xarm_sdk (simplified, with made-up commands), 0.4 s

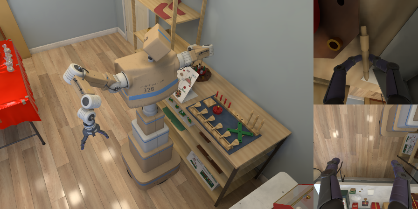R 287 -520 346, 0 0 -100, 0 100 0, 126, tips 0 -74 146, 0 74 147. L -260 540 37, -12 -6 -99, 50 -87 0, 12, tips 0 14 145, 0 -15 146. Base. Camera 1087 -615 1417, -59 37 -72, 51 86 2
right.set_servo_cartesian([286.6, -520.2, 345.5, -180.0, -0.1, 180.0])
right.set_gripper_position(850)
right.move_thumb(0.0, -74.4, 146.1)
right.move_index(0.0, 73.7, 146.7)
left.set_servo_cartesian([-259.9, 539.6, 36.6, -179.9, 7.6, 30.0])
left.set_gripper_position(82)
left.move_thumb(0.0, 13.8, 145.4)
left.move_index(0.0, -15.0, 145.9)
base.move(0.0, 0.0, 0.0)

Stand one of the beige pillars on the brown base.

right.set_servo_cartesian([286.7, -520.4, 345.4, -180.0, 0.0, 180.0])
right.move_index(0.0, 73.6, 146.8)
left.set_servo_cartesian([-254.2, 539.3, 105.4, -179.8, 7.7, 31.5])
left.set_gripper_position(2)
left.move_thumb(0.0, 4.0, 141.4)
left.move_index(0.0, 0.0, 139.5)
base.move(-0.1, 0.0, 0.0)
